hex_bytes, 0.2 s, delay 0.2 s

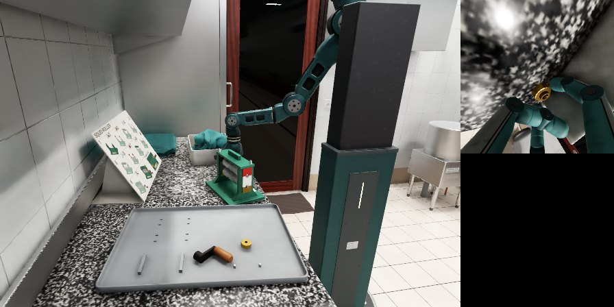R 3 504 1281, -9 83 55, -14 -56 82, 42, tips 0 29 106, 26 15 153, -25 15 153. Base. Camera 1358, 0 33 94, 100 -1 0

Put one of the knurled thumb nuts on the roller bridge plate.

800800800800800800B928008008007E97F28008177ED7FE800800800
